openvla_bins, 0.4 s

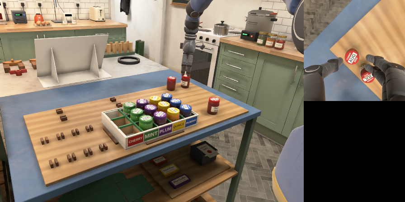R 199 -177 1336, -5 91 42, -20 40 -89, 63, tips 0 -44 176, 15 42 178, -15 43 178. Base. Camera 525, 5 -90 -43

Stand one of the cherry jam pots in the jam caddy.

130 127 134 128 128 128 107 128 128 128 128 128 128 128 128 128 128 128 128
